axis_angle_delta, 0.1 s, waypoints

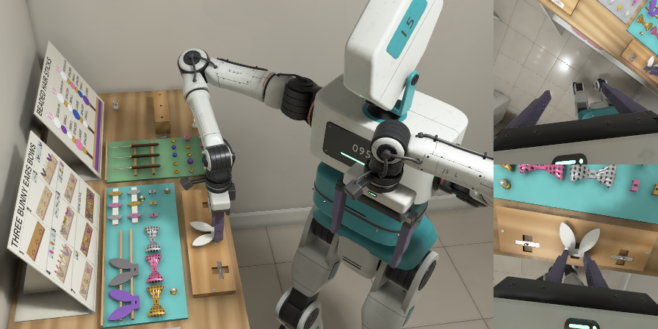R 290 -310 38, 0 0 -100, -66 -75 0, 39. L 347 136 358, 0 0 -100, 0 -100 0, 128. Base. Camera 1140 437 1235, -60 -47 -65, -64 77 4

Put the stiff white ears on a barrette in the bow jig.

right position: 0.0 0.0 -1.1; rotation: -0.08 -0.09 -0.99 0.5; gripper: 0.0
base: 0.0 0.0 0.0
